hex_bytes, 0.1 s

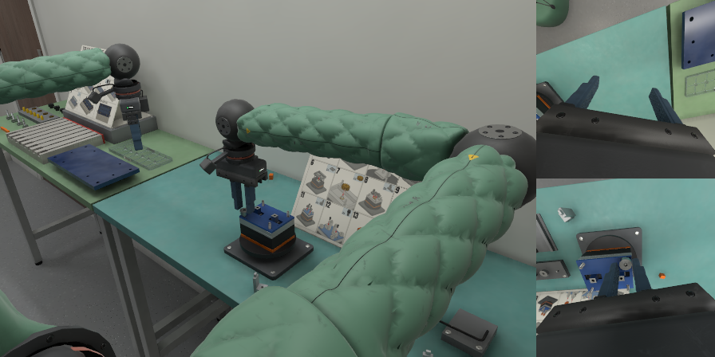R -81 508 851, 0 100 0, -82 0 58, 24. L -378 424 1088, 0 100 0, -29 0 96, 88. Camera 1487, -2 46 89, 100 5 0

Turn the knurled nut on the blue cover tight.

7FF8048167FA804557C7380180080080080080032F
